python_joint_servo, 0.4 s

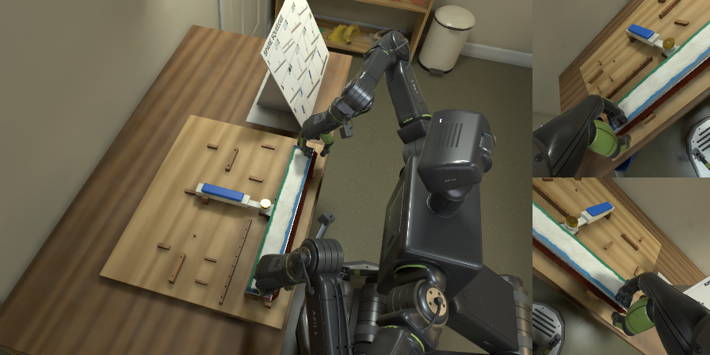R joints 129 55 -90 132 -78 90 -106, 327 -165 63, -17 -1 -98, 98 8 -17, 20, tips 16 30 123, 23 66 125, 6 65 125, -10 40 65, -22 40 59. L joints 118 69 -78 131 100 -98 58, 329 240 64, -18 2 -98, -98 10 18, 20, tips 15 -30 123, 23 -66 125, 6 -66 124, -10 -41 65, -21 -39 59. Torso joints 197. Base. Camera 289 621 945, 13 -59 -79, -96 -27 4
right.servo_j([2.258, 0.962, -1.579, 2.309, -1.356, 1.571, -1.857])
right.gripper.move(0.020)
right.move_thumb(0.016, 0.030, 0.123)
right.move_index(0.023, 0.066, 0.125)
right.move_middle(0.006, 0.065, 0.125)
right.move_ring(-0.010, 0.040, 0.065)
right.move_little(-0.022, 0.040, 0.059)
left.servo_j([2.056, 1.207, -1.355, 2.290, 1.754, -1.703, 1.007])
left.gripper.move(0.020)
left.move_thumb(0.015, -0.030, 0.123)
left.move_index(0.023, -0.066, 0.125)
left.move_middle(0.006, -0.066, 0.124)
left.move_ring(-0.010, -0.041, 0.065)
left.move_little(-0.021, -0.039, 0.059)
torso.move(0.197)
base.move(0.000, 0.000, 0.000)

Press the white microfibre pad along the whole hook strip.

right.servo_j([2.249, 0.965, -1.582, 2.318, -1.366, 1.566, -1.853])
right.gripper.move(0.028)
right.move_thumb(0.015, 0.026, 0.124)
right.move_index(0.023, 0.069, 0.125)
right.move_middle(0.006, 0.069, 0.126)
right.move_ring(-0.010, 0.040, 0.067)
right.move_little(-0.021, 0.039, 0.059)
left.servo_j([2.045, 1.212, -1.358, 2.295, 1.744, -1.695, 1.006])
left.gripper.move(0.028)
left.move_thumb(0.015, -0.025, 0.124)
left.move_index(0.024, -0.069, 0.125)
left.move_middle(0.006, -0.068, 0.125)
left.move_ring(-0.010, -0.040, 0.066)
left.move_little(-0.021, -0.039, 0.060)
